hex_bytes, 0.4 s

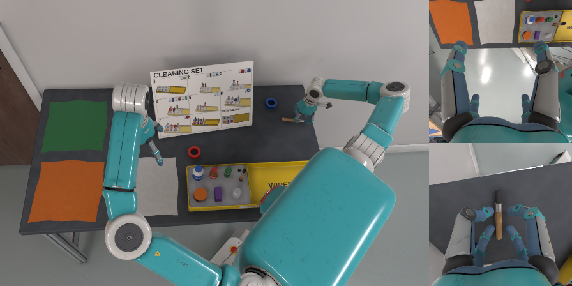R 496 1326 883, -1 100 -1, -75 -1 -66, 36, tips 0 -24 123, 25 0 123, 0 25 123, -25 0 123. L -131 865 463, 0 100 0, 66 0 75, 126, tips 0 73 123, 73 0 123, 0 -73 123, -73 0 123. Base. Camera 2167, 7 87 48, 100 -8 0

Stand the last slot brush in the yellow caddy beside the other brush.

8027ED824800800800B73800800800800800800800800800800800800800800800800800800000800800800800800800800800800800800800800800800
